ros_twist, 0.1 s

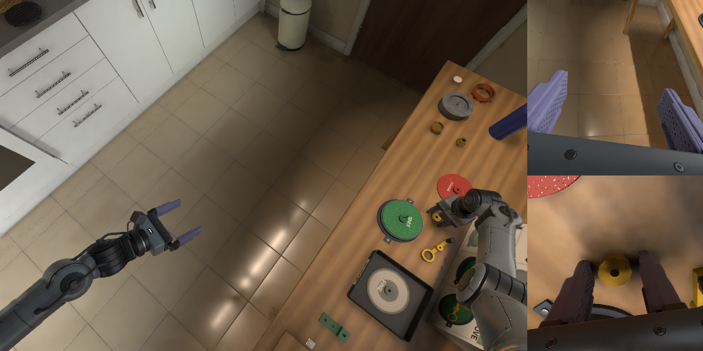R 335 -661 14, 0 0 -100, -94 -35 0, 47. L 395 192 219, 47 -73 -50, -83 -56 4, 94. Camera 216 -7 931, 37 -5 -93, -12 -99 0

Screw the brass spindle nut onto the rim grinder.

right_twist: {linear: {x: 0.000, y: 0.001, z: -0.004}, angular: {x: 0.00, y: 0.00, z: 0.00}}
right_gripper: {position: 0.007}
left_twist: {linear: {x: 0.000, y: 0.000, z: 0.000}, angular: {x: 0.00, y: 0.00, z: 0.00}}
left_gripper: {position: 0.094}
